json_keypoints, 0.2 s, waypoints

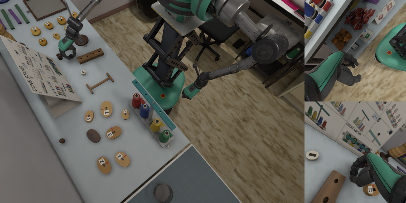R 596 -276 793, 0 0 -100, 99 -11 0, 19, tips 15 27 124, 24 60 126, 6 62 125, -10 40 62, -21 39 56. L 118 364 716, -33 7 -94, -91 24 33, 30, tips 15 -24 124, 24 -69 125, 7 -69 126, -10 -40 66, -22 -39 59. Base. Camera 683 559 1698, -31 -28 -91, -78 62 7
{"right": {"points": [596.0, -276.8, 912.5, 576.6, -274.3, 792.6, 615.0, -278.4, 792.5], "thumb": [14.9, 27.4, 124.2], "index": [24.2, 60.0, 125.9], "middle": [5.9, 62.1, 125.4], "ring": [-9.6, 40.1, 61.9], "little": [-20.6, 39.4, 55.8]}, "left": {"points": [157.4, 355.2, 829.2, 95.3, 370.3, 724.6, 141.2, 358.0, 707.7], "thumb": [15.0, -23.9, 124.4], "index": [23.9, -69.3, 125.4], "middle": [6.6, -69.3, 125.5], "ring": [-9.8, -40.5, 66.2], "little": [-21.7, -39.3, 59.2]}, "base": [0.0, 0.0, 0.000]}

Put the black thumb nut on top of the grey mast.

{"right": {"points": [598.7, -267.2, 961.3, 586.5, -264.5, 841.4, 610.2, -266.1, 841.3], "thumb": [16.0, 39.1, 121.4], "index": [23.0, 52.5, 123.9], "middle": [5.9, 55.9, 123.6], "ring": [-9.6, 40.1, 58.9], "little": [-20.3, 39.5, 54.6]}, "left": {"points": [157.2, 355.2, 829.3, 94.9, 370.4, 724.8, 141.2, 358.0, 707.8], "thumb": [14.8, -24.0, 124.4], "middle": [6.6, -69.4, 125.5], "ring": [-9.8, -40.5, 65.9], "little": [-21.5, -39.3, 59.3]}}
